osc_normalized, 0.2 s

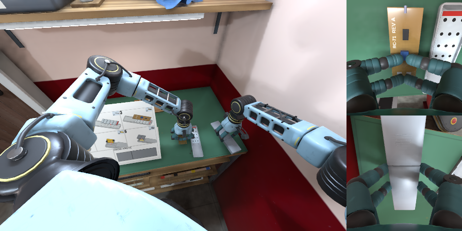R 544 -10 62, 0 0 -100, -79 61 0, 42, tips 18 -29 131, 19 29 131, -19 29 131, -19 -29 131. L 437 180 23, 0 0 -100, 57 -82 0, 2, tips 19 10 108, 19 -9 108, -19 -6 108, -19 6 108. Base. Head 31 50. Camera 120 42 630, 54 33 -77, 52 -85 0

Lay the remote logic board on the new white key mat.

[0.000, 0.000, 0.000, 0.000, 0.000, 0.000, 0.52, 0.000, 0.000, 0.000, 0.000, 0.000, 0.000, 0.000, 0.000, 0.000, 0.000, 0.000, 0.000, 0.145, -0.086, 0.003, 0.000, 0.000, 0.000, 1.00, 0.000, 0.000, 0.000, 0.000, 0.000, 0.000, 0.000, 0.000, 0.000, 0.000, 0.000, 0.000, 0.000, 0.000, 0.000, 0.000, 0.000]
